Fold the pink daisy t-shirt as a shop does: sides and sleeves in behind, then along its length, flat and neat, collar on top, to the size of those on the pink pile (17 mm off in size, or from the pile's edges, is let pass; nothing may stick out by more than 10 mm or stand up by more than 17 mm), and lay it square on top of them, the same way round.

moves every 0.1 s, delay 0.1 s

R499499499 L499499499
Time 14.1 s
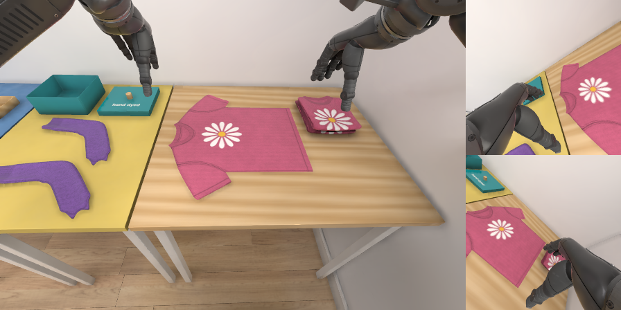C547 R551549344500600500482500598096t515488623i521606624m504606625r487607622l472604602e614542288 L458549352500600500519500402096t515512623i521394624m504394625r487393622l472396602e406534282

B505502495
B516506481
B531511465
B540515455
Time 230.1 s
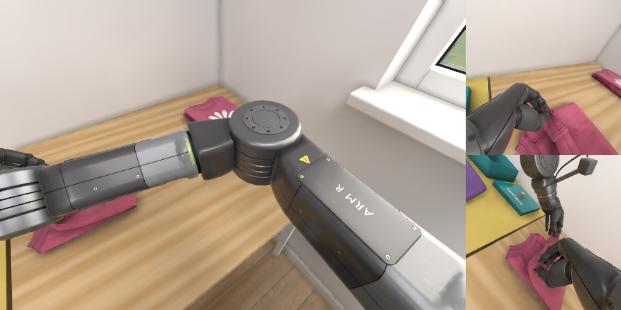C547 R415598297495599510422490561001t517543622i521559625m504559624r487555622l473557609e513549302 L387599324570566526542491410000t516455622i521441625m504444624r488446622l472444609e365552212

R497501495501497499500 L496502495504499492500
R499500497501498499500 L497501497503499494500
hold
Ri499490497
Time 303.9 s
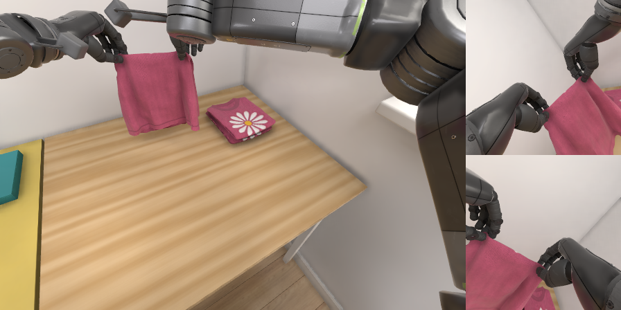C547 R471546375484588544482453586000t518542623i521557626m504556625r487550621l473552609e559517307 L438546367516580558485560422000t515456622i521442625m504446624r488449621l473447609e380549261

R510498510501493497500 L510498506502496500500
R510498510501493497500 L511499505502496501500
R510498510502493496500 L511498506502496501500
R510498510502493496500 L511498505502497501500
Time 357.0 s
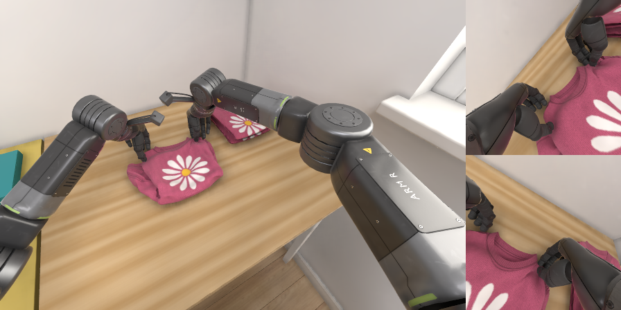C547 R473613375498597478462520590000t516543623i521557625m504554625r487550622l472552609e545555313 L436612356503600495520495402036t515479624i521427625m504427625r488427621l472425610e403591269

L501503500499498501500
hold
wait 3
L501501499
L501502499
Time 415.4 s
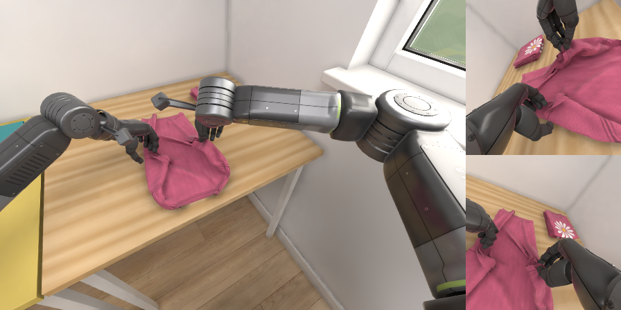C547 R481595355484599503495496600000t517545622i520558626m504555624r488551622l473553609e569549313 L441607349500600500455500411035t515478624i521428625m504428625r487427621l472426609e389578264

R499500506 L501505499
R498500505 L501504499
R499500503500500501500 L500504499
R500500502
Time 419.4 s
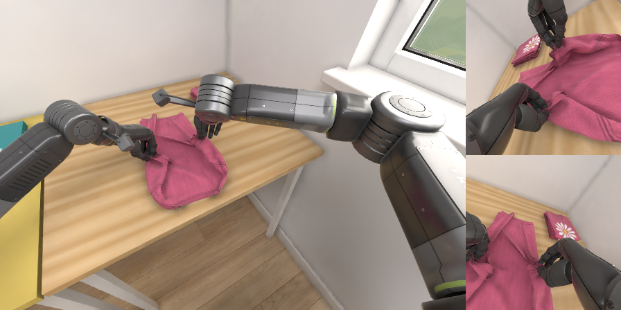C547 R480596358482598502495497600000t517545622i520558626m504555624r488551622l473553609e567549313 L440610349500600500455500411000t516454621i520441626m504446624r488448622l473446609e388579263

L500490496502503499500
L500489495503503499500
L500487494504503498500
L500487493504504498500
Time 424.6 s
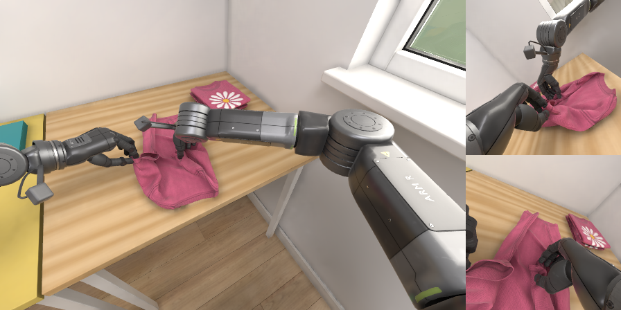C547 R463610357479598499481497598025t515527624i521567625m504567625r487567622l472569609e555558314 L437597335533588534439547436000t517454621i522441626m505446624r488449622l473447609e374582236

R502485500
R501483500500500498500
R503484500500500498500
R504484501501500497500
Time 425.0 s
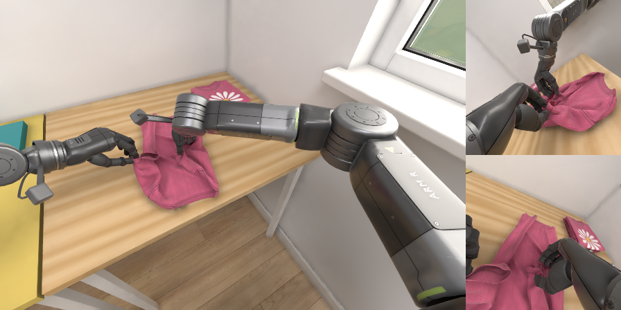C547 R463605357482598500481497598027t515526624i521568625m504568625r488568622l472570609e555555314 L437597335533588534439547436000t517454621i522441626m505446624r488449622l473447609e374582236

R507485504501500497500
R509486507501499497500
R514486510501499497500
R516487512501498497500
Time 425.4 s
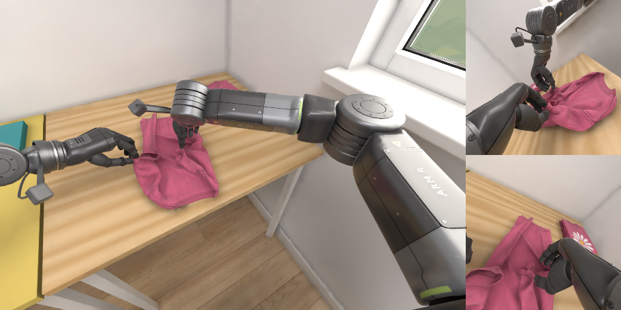C547 R466600360486599501480496598027t515526624i521568625m504568625r488568622l472570609e555551314 L437597335533588534439547436000t517454621i522441626m505446624r488449622l473447609e374582236

R519487514502498497500
R521488516502498497500
R523488517502498497500
R524489518502498496500
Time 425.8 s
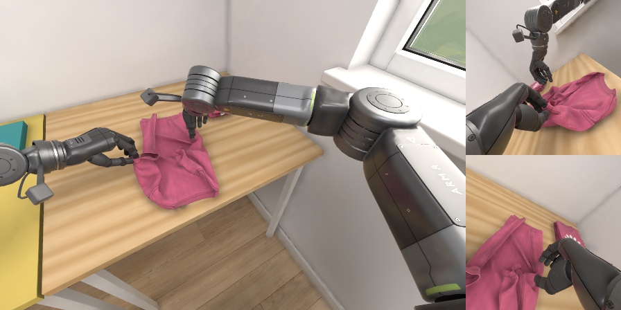C547 R473596366490599503477495597027t515526624i521568625m504568625r488568622l472570609e559548314 L437597335533588534439547436000t517454621i522441626m505446624r488449622l473447609e374582236

R524489518502498496500
R523491517502498497500
R522492517502498497500
R522492516501499497500
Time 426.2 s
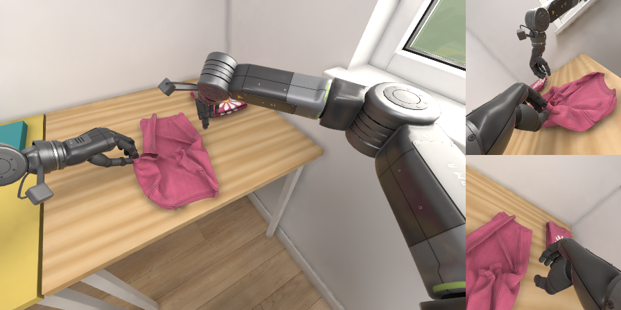C547 R482592373494600505474494596027t515526624i521568625m504568625r488568622l472570609e563546314 L437597335533588534439547436000t517454621i522441626m505446624r488449622l473447609e374582236

R520493515501499497500
R517493512502499498500
R511496508
R505497503
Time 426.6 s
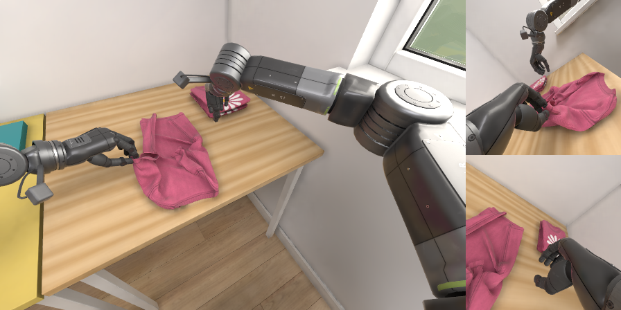C547 R489590379498600507473493596027t515526624i521568625m504568625r488568622l472570609e567545313 L437597335533588534439547436000t517454621i522441626m505446624r488449622l473447609e374582236

hold
hold
hold
R498499495
R494499492499501501500
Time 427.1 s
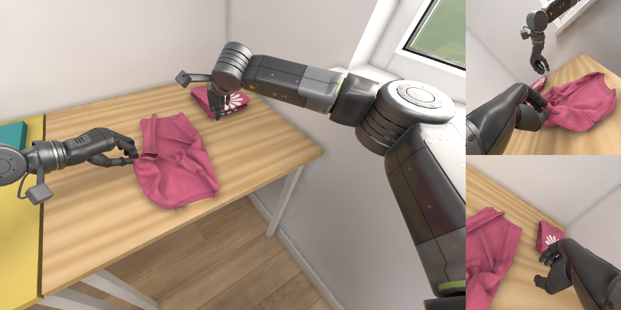C547 R489590379498600507472493596027t515526624i521568625m504568625r488568622l472570609e567545313 L437597335533588534439547436000t517454621i522441626m505446624r488449622l473447609e374582236

R491499489499502501500
R490499489499503502500
R489500488499503502500
R489501487499503502500
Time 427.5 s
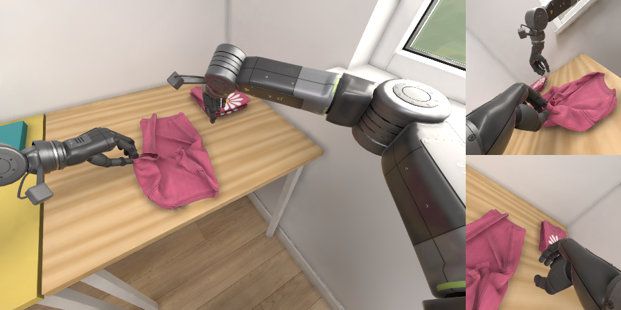C547 R485590375497600506475493597027t515526624i521568625m504568625r488568622l472570609e566545314 L437597335533588534439547436000t517454621i522441626m505446624r488449622l473447609e374582236

R487502486498503502500
R487503486498503502500
R487503486498503503500
R487503486499504503500
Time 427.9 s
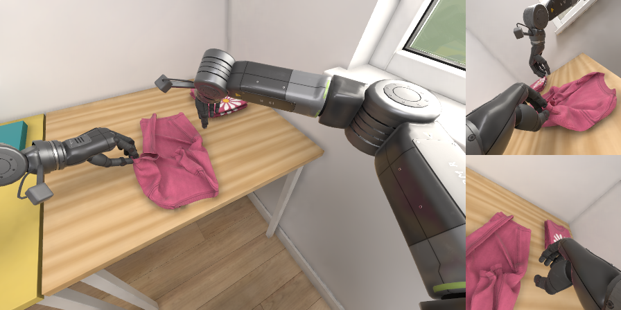C547 R480591370494600504479495598027t515526624i521568625m504568625r488568622l472570609e563545314 L437597335533588534439547436000t517454621i522441626m505446624r488449622l473447609e374582236

R486504486499504502500
R486505486499504502500
R487506487498503502500
R487507487498503502500t500501500r500499500l500499500
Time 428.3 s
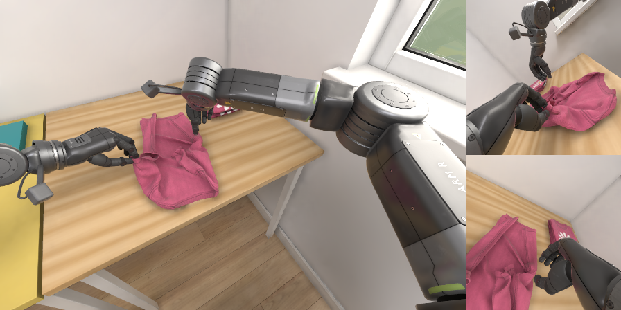C547 R474593365491600503485496599027t515526624i521568625m504568625r488568622l472570609e559546314 L437597335533588534439547436000t517454621i522441626m505446624r488449622l473447609e374582236

R488507488499503502500i500499500m500499500
R488508489499503502500
R489508490499503502500
R489509491498503502500
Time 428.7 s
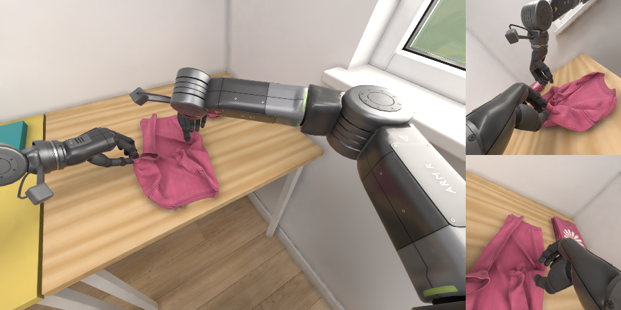C547 R469597361489599501489498599026t515526624i521567625m504567625r488567622l472569609e555548314 L437597335533588534439547436000t517454621i522441626m505446624r488449622l473447609e374582236

R490511491498503502500
R490513492499503501500
R493514493499503501500
R495514495
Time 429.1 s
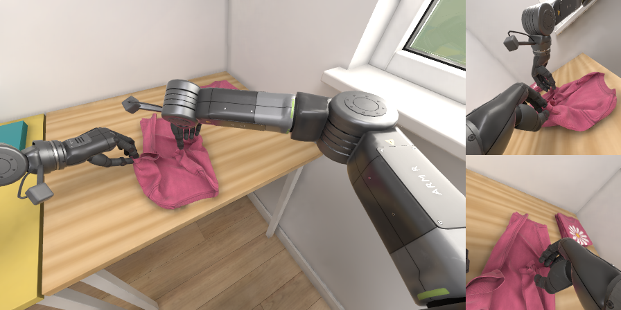C547 R465601358487599500493500600026t515526624i521567625m504567625r488567622l472569609e552550314 L437597335533588534439547436000t517454621i522441626m505446624r488449622l473447609e374582236

R498514497
R499514498
R500512499
R500510499
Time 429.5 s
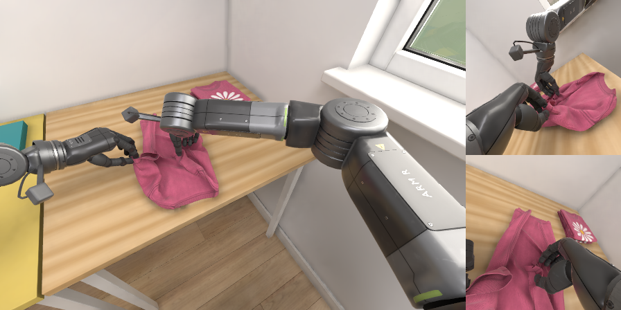C547 R463607357486599499494500600026t515526624i521567625m504567625r488567622l472569609e550553314 L437597335533588534439547436000t517454621i522441626m505446624r488449622l473447609e374582236

R501506499
hold
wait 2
R501499499t500502500i500498500m500497500r500498500l500498500
Rt501509498i500496499m500497499r500494500l500494500
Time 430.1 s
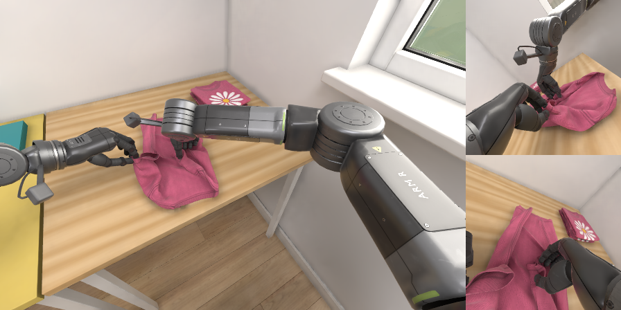C547 R463610357486599499494500600026t515526624i521567625m504567625r488567622l472569609e549555314 L437597335533588534439547436000t517454621i522441626m505446624r488449622l473447609e374582236

R501500499t502518495i500491497m501495498
Rt500500501i500499500m500498500r500499500l501498500
R501501500t499498502i500499501m500497501r500498500l500498500
Rt499496503m500497501r500495500l500496500
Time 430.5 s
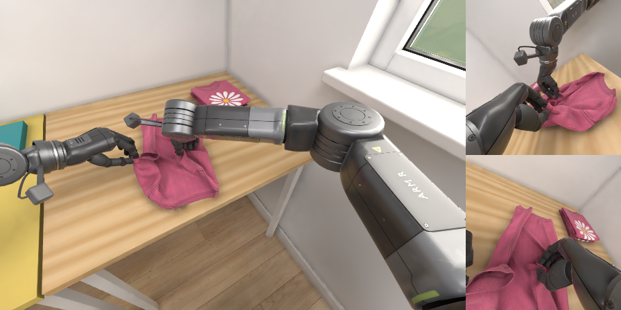C547 R463610357486599499494500600008t516538622i521560624m504563624r488562622l472564609e549555314 L437597335533588534439547436000t517454621i522441626m505446624r488449622l473447609e374582236

Rt500503500i500497500m500496500r500495500
R501499499i500496500m500496500
Rt500501500i500498500m500499500l500498500
Rt500509497i500497499m500498499r500497500l500497500
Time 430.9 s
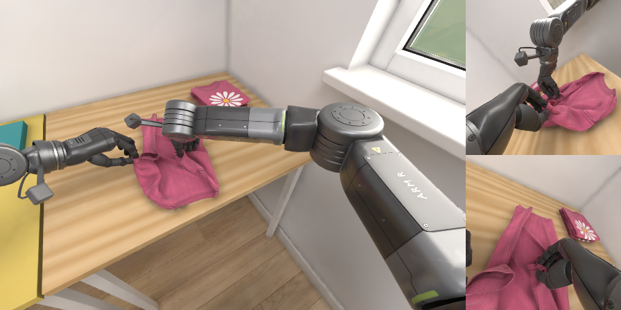C547 R463610357486599499494500600009t515536624i521560625m504559625r488558622l472560609e549555314 L437597335533588534439547436000t517454621i522441626m505446624r488449622l473447609e374582236

Rt502519493i500492497m500496498
Rt502524490i499489496m500494497
Rt502519492
Rr500499500l500499500
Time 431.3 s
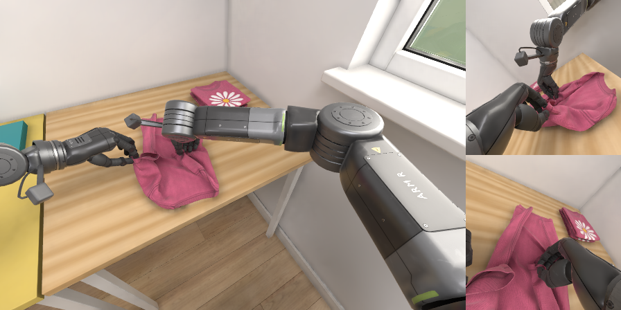C547 R463611357486599499494500600000t516543622i521558625m504556624r488555622l472557609e549555314 L437597335533588534439547436000t517454621i522441626m505446624r488449622l473447609e374582236

Ri500489496
Rt502518492m501495499r500499500l500498500
Ri500488496
Rr500499500
Rt502519491i499487495m500495498r500499500
hold
Rm500495498r500499500
Rl501499500
hold
R502497499 L502498499
R504494499 L502497498500500501500
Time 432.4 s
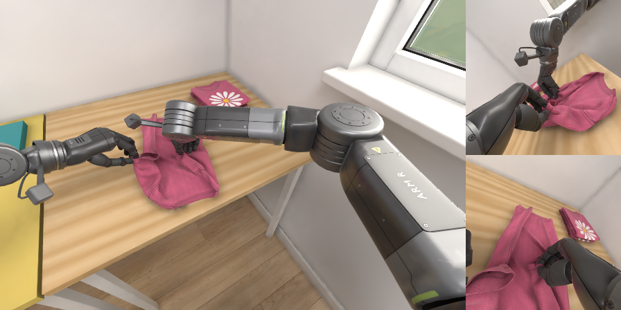C547 R463610357486599499494500600000t516544622i521558625m504554624r488552622l473554609e549555314 L437597335533588534439547436000t517454621i522441626m505446624r488449622l473447609e374582236

R507491500501500500500 L503495497499500502500
R509489500 L503494496
R510488500 L504493496498500502500
R510487499501500501500 L504493496
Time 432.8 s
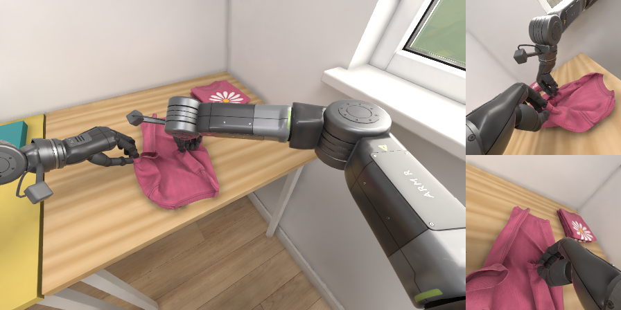C547 R466607357486599500494499600000t516544622i521558625m504554624r488552622l473554609e551554314 L438595334531589533438545436000t517454621i522441626m505446624r488449622l473447609e374581236

R511486499502501501500 L504492496498500502500
R513485499 L504492496498500502500
R513484498501500500500 L505491496498500502500
R514484498501500500500 L505492495498500503500
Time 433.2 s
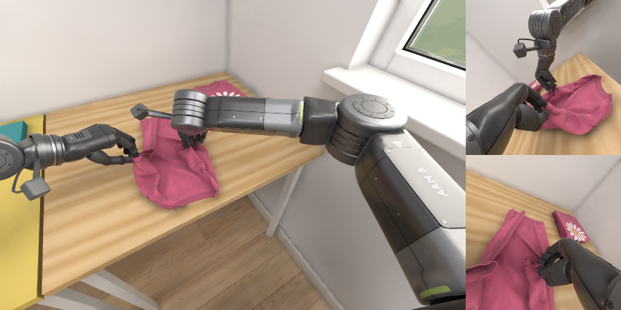C547 R470602357486599502495497600000t516544622i521558625m504554624r488552622l473554609e556551314 L439593333529591530437542435000t517454621i522441626m505446624r488449622l473447609e374580237

R515484497 L506492495498500503500
R516484497501500500500 L506491494498500503500
R516485496 L506491495498500502500
R516485495501500500500 L506491494497500502500
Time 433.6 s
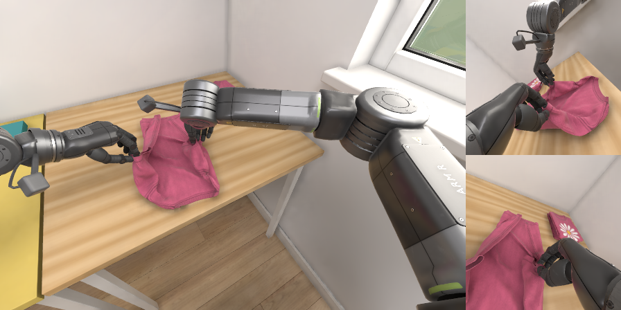C547 R475597356486599503495496600000t516544622i521558625m504554624r488552622l473554609e561548314 L441590331526593528436538433000t517454621i522441626m505446624r488449622l473447609e374578239

R517485495501500500500 L506491495497500502500
R517486494501500500500 L507492494498500502500
R517486494501500500500 L507492495498500502500
R515487493 L507493495498500502500
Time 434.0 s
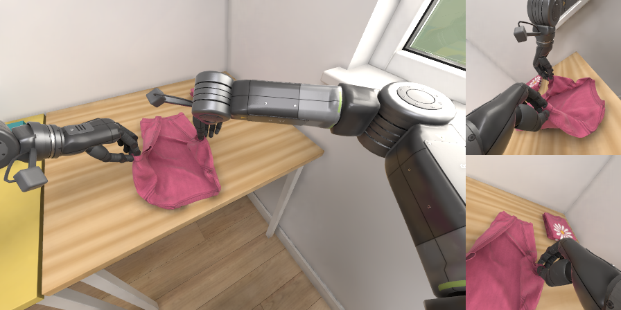C547 R481592354486599505495495600000t516544622i521558625m504554624r488552622l473554609e568546313 L443588329523594525435534432000t517454621i522441626m505446624r488449622l473447609e374576241

R515487493501500500500 L506492495498500502500
R515489493 L506493495498500502500
R514490493 L506494496498500502500
R513491494 L505494496499500502500
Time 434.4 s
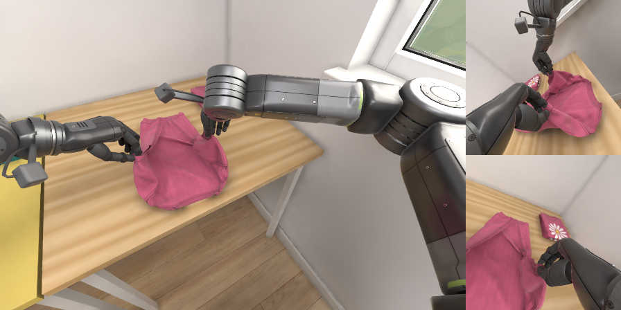C547 R487587352486599506495493600000t516544622i521558625m504554624r488552622l473554609e573543312 L445585327521595522434530431000t517454621i522441626m505446624r488449622l473447609e374575243

R512492494 L505495496499500502500
R511493495 L504495496
R508494496 L504496497499500501500
hold
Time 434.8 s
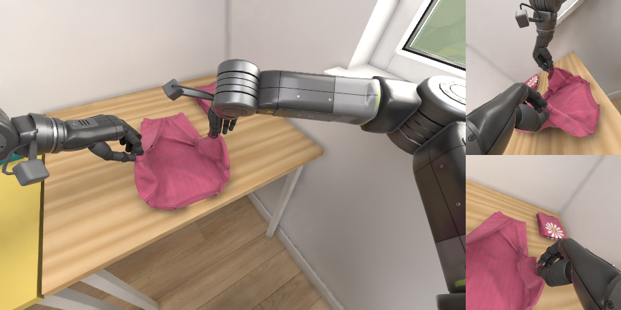C547 R491585350486599506495494600000t516544622i521558625m504554624r488552622l473554609e578542311 L446584326519596521434528431000t517454621i522441626m505446624r488449621l473447609e374574245

hold
R501499499
R501499499501500500500
hold
R501499499
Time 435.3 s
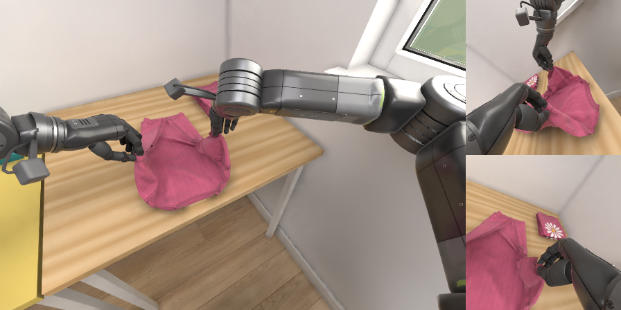C547 R491584350486599506495493600000t516544622i521558625m504554624r488552622l473554609e579542311 L446584326519596520433527431000t517454621i522441626m505446624r488449622l473447609e375574245

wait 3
R497497497 L499499499501500499500
R493495495500499501500 L497499498502500498500
R490494494 L495499497502500498500
R489494494501498501500 L495499496503500497500
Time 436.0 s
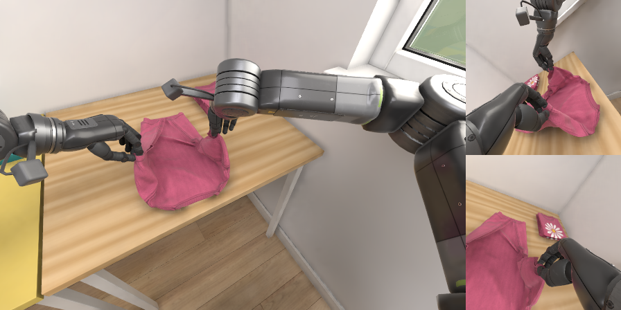C547 R490584349485599506494493600000t516544622i521558625m504554624r488552622l473554609e578541311 L445584326520596521434529431000t517454621i522441626m505446624r488449622l473447609e374574244

R487495493 L495500497503500497500
R486496492501498501500 L494501497503500497500
R486497492501498501500 L493500497503500497500
R485498491501498501500 L494500496503500497500
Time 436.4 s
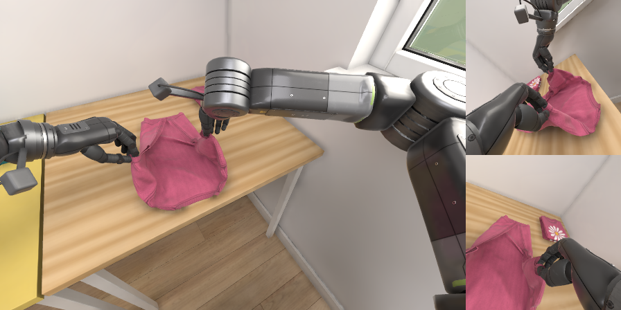C547 R485582347484599507492492599000t516544622i521558625m504554624r488552622l473554609e574541312 L443584325523594525435534432000t517454621i522441626m505446624r488449622l473447609e372575239

R484501491501498501500 L494500497503500497500
R483504490500498501500 L495500497503500497500
R483509490500497501500 L495500498503500497500
R483511490501497501500 L497500497503501498500
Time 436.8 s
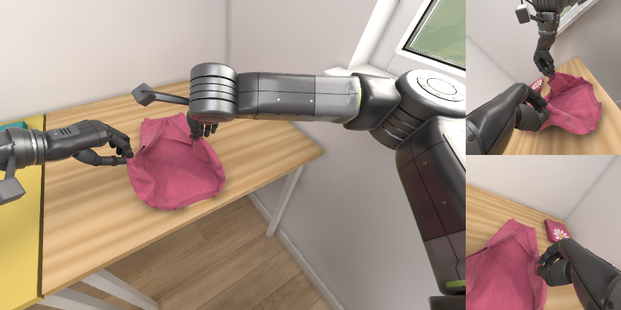C547 R478583344483598507490491599000t516544622i521558625m504555624r488552622l473554609e569541313 L441584324527592528437540433000t517454621i522441626m505446624r488449622l473447609e371575234

R484513490501497501500 L497501498502501498500
R484513490501498502500 L498500498
R485513491501498502500 L497500498501500499500
R485515491502498501500 L498500498502500499500
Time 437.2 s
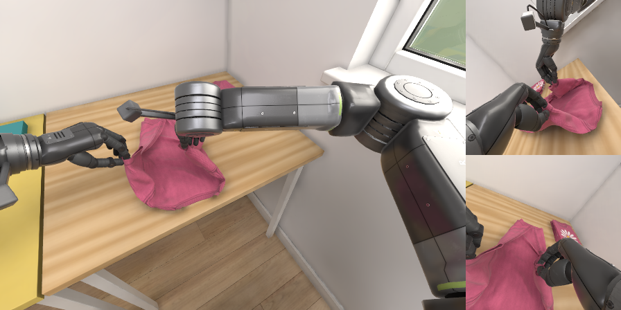C547 R472587341482598507486490599000t516544622i521558625m504554624r488552622l473554609e564544314 L439585324530590531437543435000t517454621i522441626m505446624r488449622l473447609e370575231

R486516492502498501500 L498500499
R487516492502498501500 L499500499501500499500
R489517493 L499500499
R490517494501499501500 L499500499501500499500
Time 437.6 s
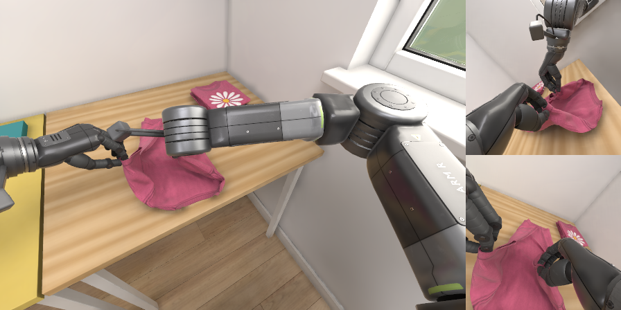C547 R466594337480598509484487598000t516544622i521558625m504554624r488552622l473554609e559547314 L438585324532589532438545436000t517454621i522441626m505446624r488449622l473447609e370575229

R490516494501499502500
R491516494 L499499499
R492515495500499501500 L500500499
R493514496500499501500 L500500499
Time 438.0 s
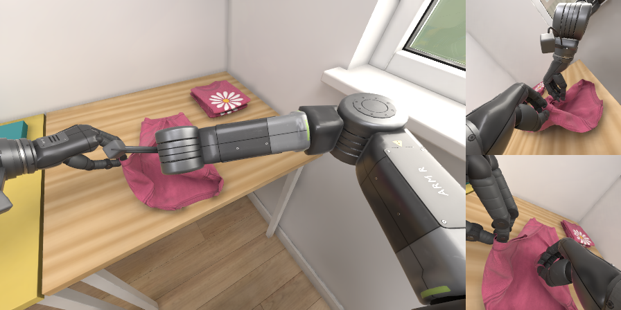C547 R461601335478597510482486597000t516544622i521558625m504554624r488552622l473554609e556552315 L438586323532589533438546436000t517454621i522441626m505446624r488449622l473447609e370575228

R494513496e494513499
R495512496500499501500 L500499499
R496511496
R497509497
